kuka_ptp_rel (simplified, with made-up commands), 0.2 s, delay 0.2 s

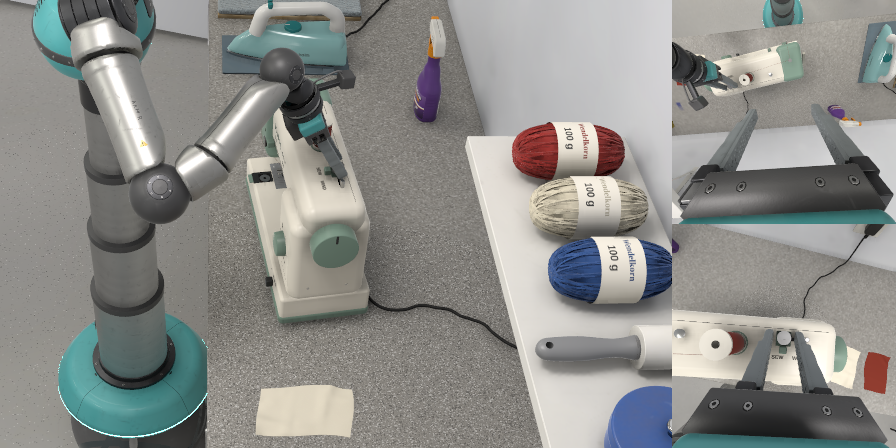R joints 22 54 -22 130 -132 93 37, 401 -224 307, 45 5 -89, 13 -99 1, 31. L joints 129 8 -103 71 128 -97 61, 400 -26 571, 0 0 -100, 0 100 0, 80. Torso joints 537. Camera 197 -1517 1472, 11 70 -71, 99 -8 8

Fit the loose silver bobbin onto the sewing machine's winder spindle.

R: PTP_REL {A1 2.25, A2 1.09, A3 1.91, A4 2.49, A5 3.76, A6 3.50, A7 1.49}
R: GRIP(50.1)
L: PTP_REL {A1 -0.02, A2 -0.04, A3 -0.01, A4 -0.07, A5 -0.01, A6 -0.01, A7 -0.02}
